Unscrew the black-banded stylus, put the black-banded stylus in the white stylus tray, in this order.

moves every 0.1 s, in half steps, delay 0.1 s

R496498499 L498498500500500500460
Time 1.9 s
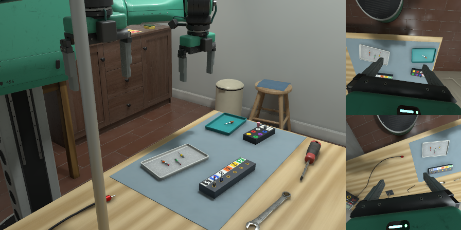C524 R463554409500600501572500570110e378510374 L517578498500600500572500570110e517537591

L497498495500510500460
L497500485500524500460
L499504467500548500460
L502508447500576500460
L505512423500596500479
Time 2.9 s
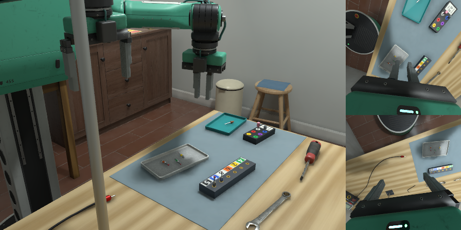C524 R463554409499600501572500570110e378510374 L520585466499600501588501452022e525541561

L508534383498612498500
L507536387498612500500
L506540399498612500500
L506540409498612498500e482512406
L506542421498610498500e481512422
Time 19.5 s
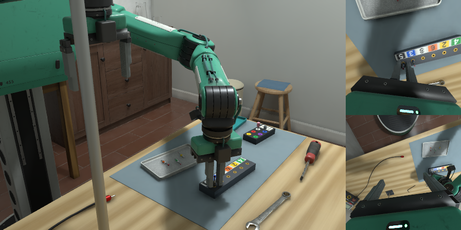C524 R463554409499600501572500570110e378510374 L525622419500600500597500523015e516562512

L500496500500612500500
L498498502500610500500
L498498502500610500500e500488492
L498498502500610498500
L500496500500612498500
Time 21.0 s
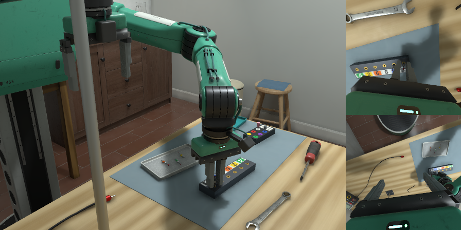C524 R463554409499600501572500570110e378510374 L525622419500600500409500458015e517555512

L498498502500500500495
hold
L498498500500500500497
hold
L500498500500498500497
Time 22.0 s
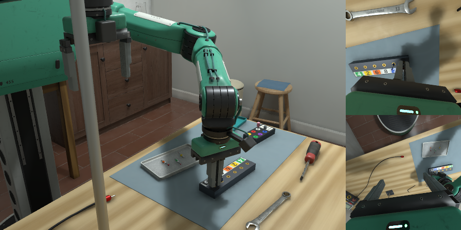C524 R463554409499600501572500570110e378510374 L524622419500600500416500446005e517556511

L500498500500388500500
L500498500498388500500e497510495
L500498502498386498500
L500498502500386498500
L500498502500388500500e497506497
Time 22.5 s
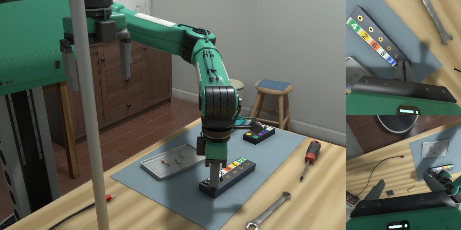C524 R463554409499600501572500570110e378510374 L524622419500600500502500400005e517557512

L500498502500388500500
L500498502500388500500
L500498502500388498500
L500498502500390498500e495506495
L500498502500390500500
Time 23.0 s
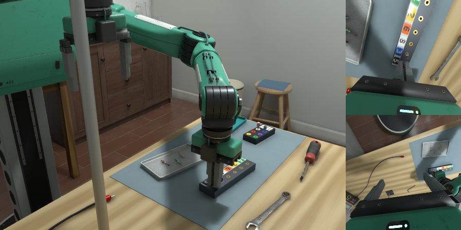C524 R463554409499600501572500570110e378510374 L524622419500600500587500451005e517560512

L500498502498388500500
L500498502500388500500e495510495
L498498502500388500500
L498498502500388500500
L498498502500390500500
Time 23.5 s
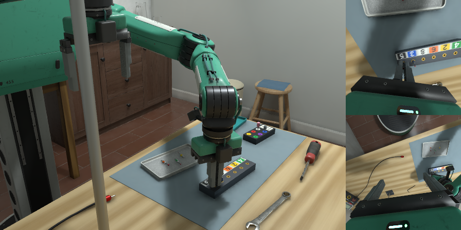C524 R463554409499600501572500570110e378510374 L525622419500600500587500549005e516562512

L498498502498388500500e495510495
L498498502498388498500
L498496502500388500500
L498496502500388500500
L498496502498390500500e495510495
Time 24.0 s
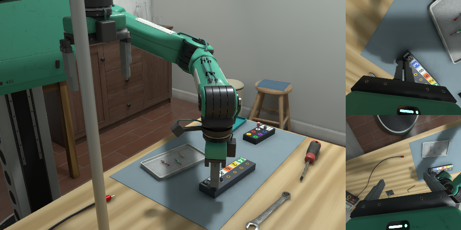C524 R463554409499600501572500570110e378510374 L525622419500600500502500600005e515566512

L498496502498390500500
L498494500498390500500
L498494500500400500500
L498494500500438500500e495504493
hold
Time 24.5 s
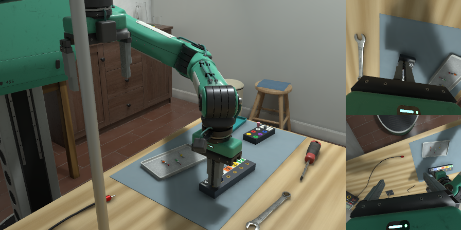C524 R463554409499600501572500570110e378510374 L525622419500600501418500557005e513570512

hold
hold
L498494500498500500510
hold
hold
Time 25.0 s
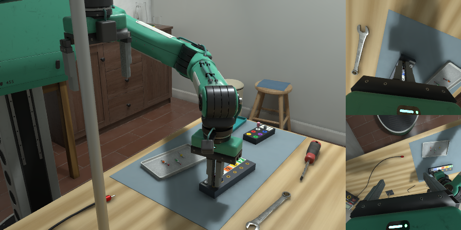C524 R463554409499600501572500570110e378510374 L525622419500600500413500548015e514569512

hold
L498500502500510500500
L498500502500550498500
L498498502500590498500
L498498502502608500500e503482495
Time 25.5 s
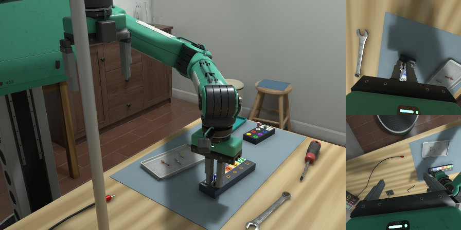C524 R463554409499600501572500570110e378510374 L525622419500600500421500561015e514569512

L498498502502610500500
L500498502500610500500
L498498502500612500500
L498498502502612500500e501486494
L498498502502610500500
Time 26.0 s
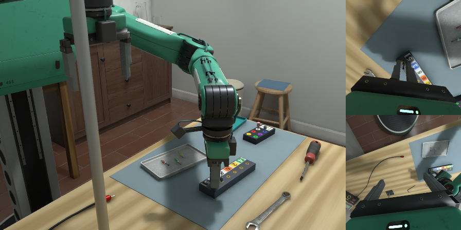C524 R463554409499600501572500570110e378510374 L525622419500600500510500599015e515565512

L500498502500610500500
L500498502500612500500e501488494
L500498502500612500500
L498498502500612500500
L498498502502610500500e500486492
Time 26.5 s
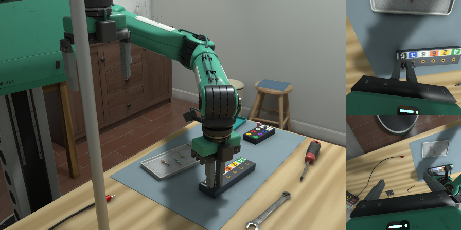C524 R463554409499600501572500570110e378510374 L525622419500600500591500542015e516562512

L498496500502610500500
L498496500500612500500
L498498502500612500500
L500498502500610500500
L498498502500612500500e499490494
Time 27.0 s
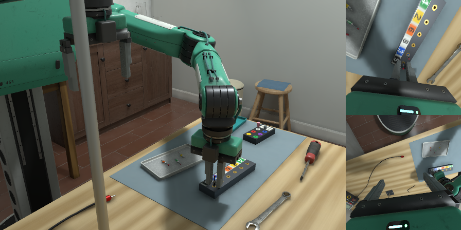C524 R463554409499600501572500570110e378510374 L525622419500600500583500444015e517559512

L498498502500612500500
L498498502500610500500
L498500502500610500500e499492494
L498498502500612500500
L498496500500612500500
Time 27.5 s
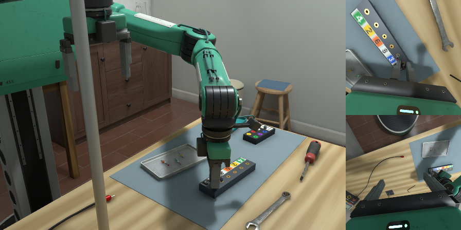C524 R463554409499600501572500570110e378510374 L525622419500600500495500400015e517557512

L498498502500612500500
L498498502500612500500e499492494
L500498502500600500500
L500498500500560500500
L498498502
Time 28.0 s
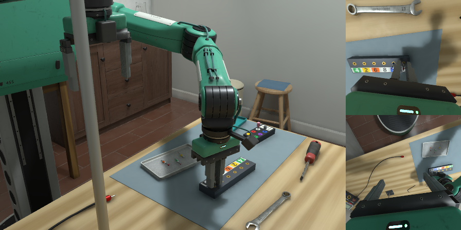C524 R463554409499600501572500570110e378510374 L525622419500600500413500451015e518555511

hold
L498498502500500500495
hold
L498498500500500500497
hold
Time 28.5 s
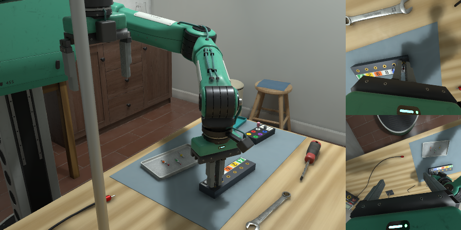C524 R463554409499600501572500570110e378510374 L525622419500600500409500459010e517555511

L498496502498500500497
hold
L500496502500490500500
L498496502500450500504
L498496502500410500500
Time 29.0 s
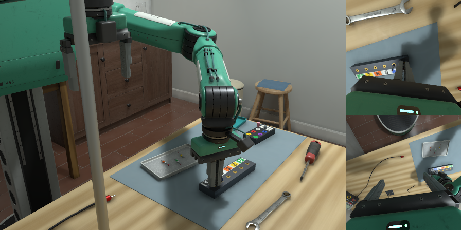C524 R463554409499600501572500570110e378510374 L525622419500600500410500457005e518555512

L498496502500392500500e496506491
L500496502500388498500
L500496502500388498500
L500496502500388500500e497504497
L500496502500388500500
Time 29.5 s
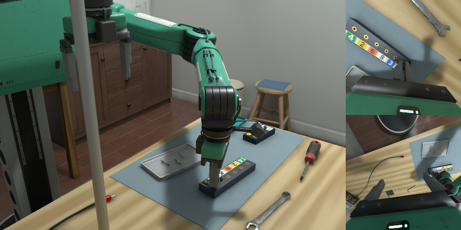C524 R463554409499600501572500570110e378510374 L524622419500600500482500402005e517557512

L500496502500390498500
L500496502500390498500
L500496502500388500500e495510493
L500496502500388500500
L500496502500388498500
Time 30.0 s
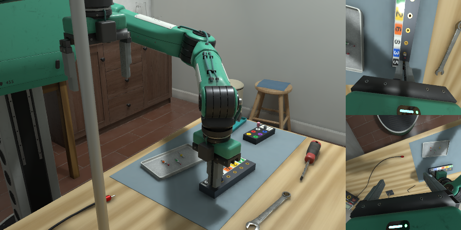C524 R463554409499600501572500570110e378510374 L524622419500600500575500434005e517559512

L500496502500390498500e495508495
L500496502498388500500
L498496502498388500500
L498496502500388500500e495508495
L498496502500390500500
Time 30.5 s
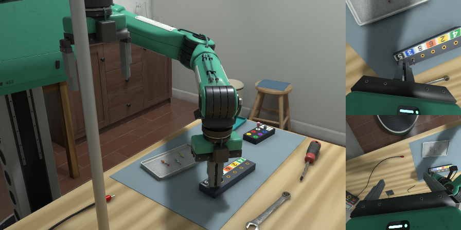C524 R463554409499600501572500570110e378510374 L525622419500600500595500530005e516562512

L498496502500390500500
L498496502498390500500e495512495
L498496502498388500500
L498496502500388500500
L498494502500388500500e494510492
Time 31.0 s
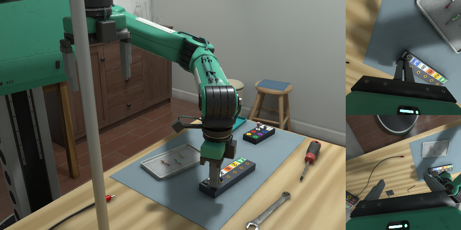C524 R463554409499600501572500570110e378510374 L525622419500600500524500597005e515565512

L498494502498388500500
L498494502498388500500
L498494502500390500500
L498492500500400500500e494506490
L498492500500438498500
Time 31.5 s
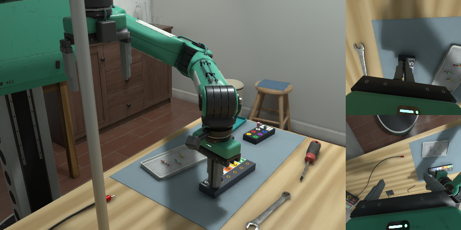C524 R463554409499600501572500570110e377510374 L525622419500600500429500570005e514569512

hold
hold
L498494502498500500510
hold
hold
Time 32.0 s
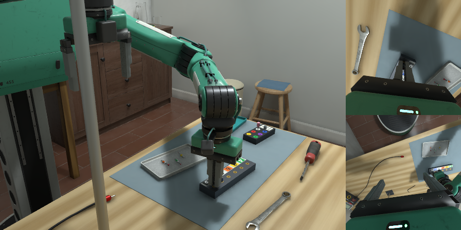C524 R463554409499600501572500570110e378510374 L525622419500600500412500548007e514569512

hold
L498500502
L498500502502528500500
L498498502502574500500
L498498502500602500500
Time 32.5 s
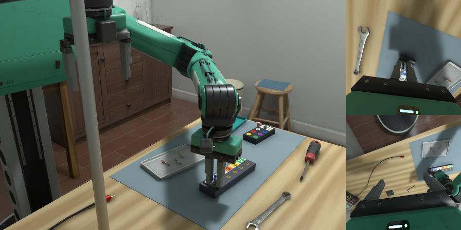C524 R463554409499600501572500570110e378510374 L525622419500600500416500555015e514568512

L498498502500610500500e503486495
L498498502500612500500
L500496502500612500500
L498498502502610500500e501486494
L498498500502612500500
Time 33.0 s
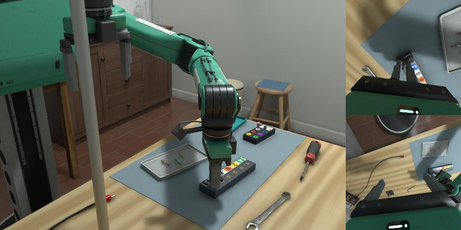C524 R463554409499600501572500570110e378510374 L525622419500600500500500600015e515565512

L498498500500612500500
L498498502500612500500e501490496
L499498504500610500500
L500498502500610500500
L498498502500612500500e502486492
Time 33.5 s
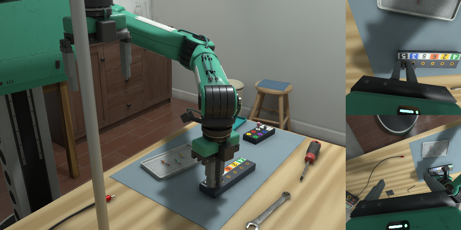C524 R463554409499600501572500570110e378510374 L525622419500600500586500551015e516562512

L498498502502612500500
L500496502500610500500
L498498500500610500500
L498496500500612498500e499488494
L498498502500612498500
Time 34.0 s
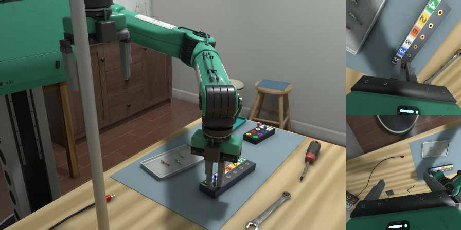C524 R463554409499600501572500570110e378510374 L525622419500600500589500453015e517559512

L500498502500612500500
L498500502500612500500
L498498502500612500500e500490492
L498498502500612500500
L498496500500610500500
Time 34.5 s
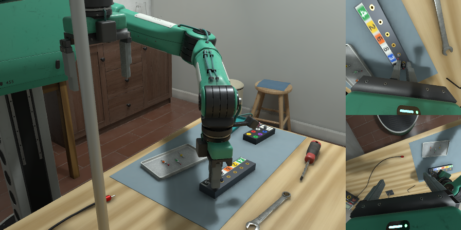C524 R463554409499600501572500570110e378510374 L525622419500600500505500400015e517557512

L498498502500610500500
L498498502500612500500e498494489
L500498502500610500500
L498496502500582500500
L498498502500540500500
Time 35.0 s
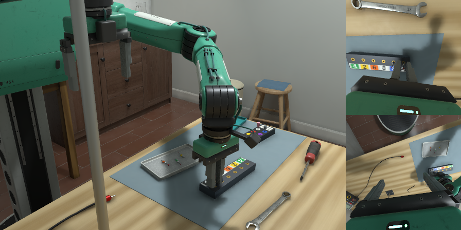C524 R463554409499600501572500570110e378510374 L525622419500600500417500444015e517555512

hold
L498498502500500500495
L498498502
L498498502500498500497
hold
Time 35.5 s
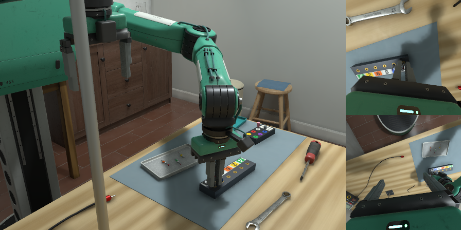C524 R463554409499600501572500570110e378510374 L525622419500600500409500459010e518555512

L498498500500500498497
hold
hold
L498498502498472500504
L498498502498428500500e499502496
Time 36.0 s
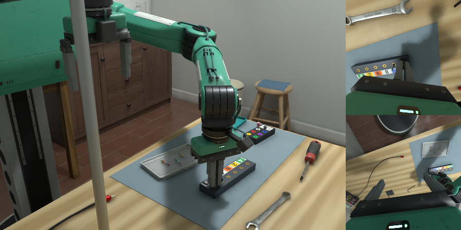C524 R463554409499600501572500570110e378510374 L525622419500600500409500459005e517555511

L498498502500398500500
L498498500500390500500
L500498500500390500500
L500498502500388500500e497504497
L500498502500388498500
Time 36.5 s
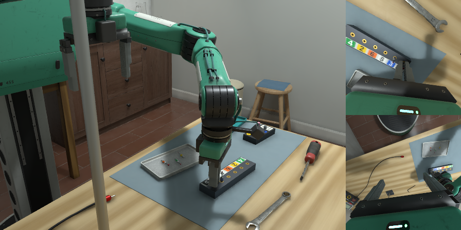C524 R463554409499600501572500570110e378510374 L524622419500600500471500404006e517557512

L500498502500388498500
L500498502500388500500
L500498502500390500500e495510495
L499498504500390498500
L499498504500388498500
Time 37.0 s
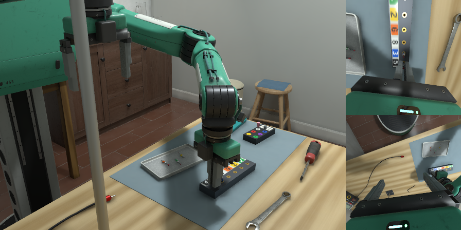C524 R463554409499600501572500570110e378510374 L524622418500600500568500426006e517558512

L499498504500388500500e495508493
L497498503500388500500
L497498503500388500500
L497498503500390500500e495510495
L497498503500390500500
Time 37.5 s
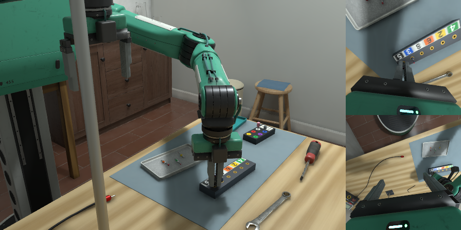C524 R463554409499600501572500570110e378510374 L525622418500600500598500520006e516561512

L497498503500390500500
L497498503500388500500e495510497
L495498503500388500500
L495496503500390500500
L495496503500390500500
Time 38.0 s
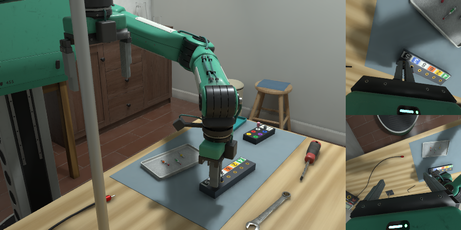C524 R463554409499600501572500570110e378510374 L525622419501600500533500594006e515563512

L495496503498388500500e495512495
L496496501498388500500
L496494501498388500500
L496494501500390500500e492512492
L496494501500418500500
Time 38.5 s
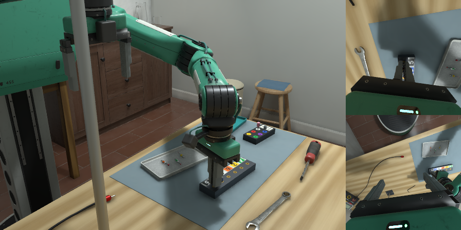C524 R463554409499600501572500570110e377510374 L525622419501600500436500577006e514568512

L496494499498462500500
hold
hold
L496494499500500500510
L496494499500500500509
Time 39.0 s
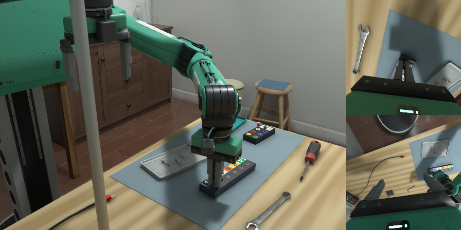C524 R463554409499600501572500570110e378510374 L525622419500600500412500548006e514569512

L498496502500502500500
L500500502500530500500
L500500502500572500500
L500498502500602500500e503486495
L498498502500610500500
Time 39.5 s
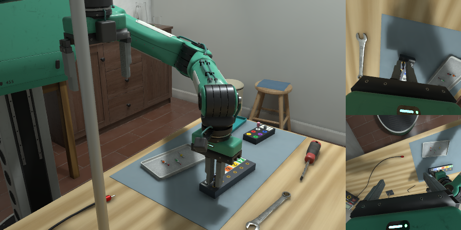C524 R463554409499600501572500570110e378510374 L525622419500600500427500568015e514568512

L498498502500612500500
L498498502502612500500e503482497
L498498502502612500500
L500496502500612500500
L498498502500610500500
